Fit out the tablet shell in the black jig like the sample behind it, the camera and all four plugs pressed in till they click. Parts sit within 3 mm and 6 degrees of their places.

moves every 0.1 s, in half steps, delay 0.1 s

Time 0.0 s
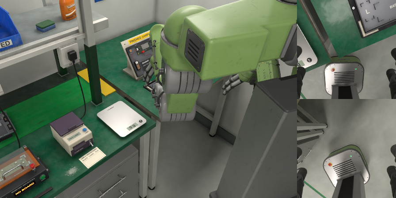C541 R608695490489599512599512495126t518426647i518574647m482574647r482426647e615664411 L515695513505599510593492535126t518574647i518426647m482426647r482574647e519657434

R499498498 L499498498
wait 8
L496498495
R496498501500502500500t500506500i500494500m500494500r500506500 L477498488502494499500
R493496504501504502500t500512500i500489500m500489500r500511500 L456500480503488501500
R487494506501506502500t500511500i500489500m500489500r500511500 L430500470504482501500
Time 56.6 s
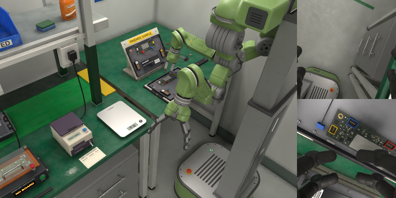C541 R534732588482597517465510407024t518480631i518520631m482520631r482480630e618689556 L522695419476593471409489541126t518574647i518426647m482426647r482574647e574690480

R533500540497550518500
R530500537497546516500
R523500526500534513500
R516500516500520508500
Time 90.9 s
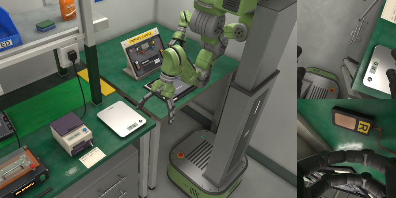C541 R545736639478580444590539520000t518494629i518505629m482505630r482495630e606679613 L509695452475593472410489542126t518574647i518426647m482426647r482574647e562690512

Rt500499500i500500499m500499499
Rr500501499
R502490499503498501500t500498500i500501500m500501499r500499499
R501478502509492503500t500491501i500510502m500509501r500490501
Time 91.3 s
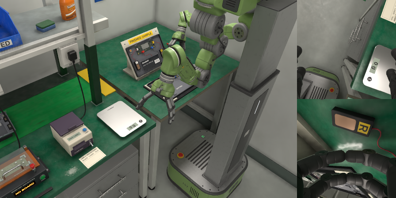C541 R545736639478580444590539520000t518492630i518506629m482506630r482493630e606679613 L509695452475593472410489542126t518574647i518426647m482426647r482574647e562690512

R499476509518484505500t500483502i500519502m500519501r500481501
R498484513527474506500t500483501i500520501m500520501r500480501
R497494518533466506500i500513500r500487500
R498502520537462505500m500506500
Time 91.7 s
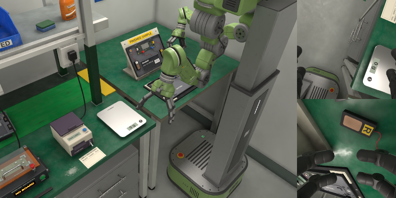C541 R545733642483589457582537543036t518474631i518525631m482526631r482474631e605677610 L509695452475593472410489542126t518574647i518426647m482426647r482574647e562690512

R498502521539462503500t500499500r500499500
R498502520536460501500
R498504520535460499500t500501500m500499500
R496502520535458497500i500499500r500501500
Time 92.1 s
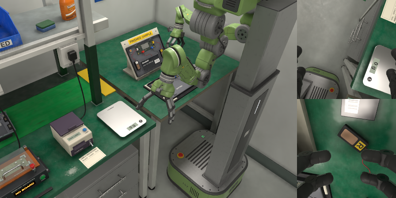C541 R544734647491597478564522573039t518473631i518527631m482527631r482473631e604677607 L509695452475593472410489542126t518574647i518426647m482426647r482574647e562690512

R497504518532460494500
R497502516527466494500t500501500r500501500
R500502513521474493500
R500500508513482496500
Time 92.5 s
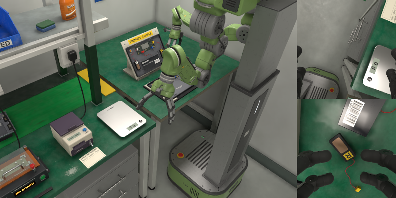C541 R543735652499600497544503590037t518474631i518526631m482527631r482474631e603677604 L509695452475593472410489542126t518574647i518426647m482426647r482574647e562690512

R501500504508490498500
hold
R502500499
hold
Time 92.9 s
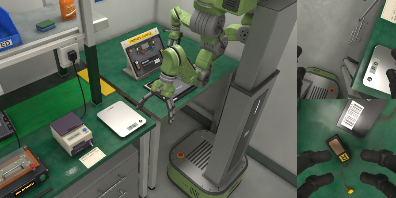C541 R543735652500600500540500592037t518474631i518526631m482527631r482474631e603677603 L509695452475593472410489542126t518574647i518426647m482426647r482574647e562690512

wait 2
R502492499500512500500
R501486497500526500500
R499488498500540500500
R499494496500552500500
